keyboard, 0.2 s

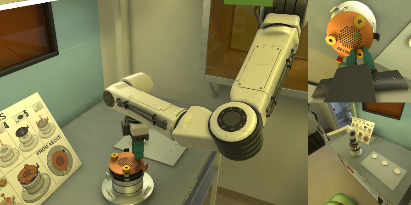R -52 560 757, -1 100 0, -26 -1 97, 21. Base. Camera 688, 0 45 89, 100 0 0

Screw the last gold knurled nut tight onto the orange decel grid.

> e24 x3
